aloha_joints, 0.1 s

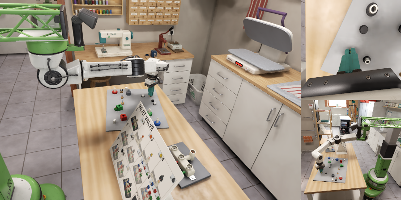R joints -5 88 -114 46 -74 71 106, 880 322 32, 0 0 -100, -84 -55 0, 2. Torso joints 464. Base. Camera 466 -865 769, 28 80 -53, 95 -29 7
[-0.087, 1.529, -1.995, 0.805, -1.296, 1.243, 1.846, 0.03, 0.464, 0.000, 0.000, 0.000]

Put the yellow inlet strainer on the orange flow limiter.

[-0.087, 1.529, -1.995, 0.805, -1.296, 1.243, 1.846, 0.00, 0.464, 0.000, 0.000, 0.000]
